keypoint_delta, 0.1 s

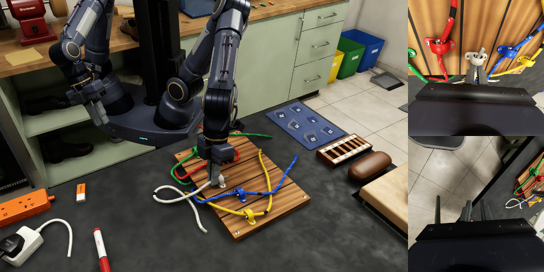R -333 587 794, 33 91 -25, 91 -38 -17, 20. L 16 656 602, -6 96 -29, 56 -21 -80, 6. Camera 1558, -1 64 77, 100 1 0

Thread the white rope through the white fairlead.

R500500500 L501500500520493469478508530
